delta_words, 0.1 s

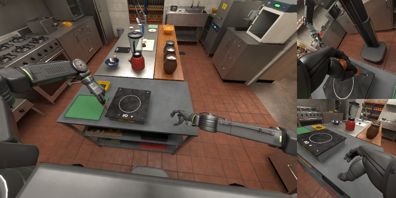R 153 551 274, -52 85 -5, -11 -1 99, 44, tips 13 11 105, 20 68 105, 6 68 105, -8 34 55, -18 33 50. L -289 472 368, 0 100 1, -80 0 60, 25, tips 13 -19 104, 21 -56 105, 5 -58 105, -9 -36 47, -18 -35 43. Base. Head 6 51. Camera 724, 0 78 62, 100 0 0

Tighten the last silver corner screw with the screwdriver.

R right 0t500500500i500500500r500500499l500500500 L up 1 tipaway 0 close 15t500481494i499508498m500511496r500500500l500500500 B500500500
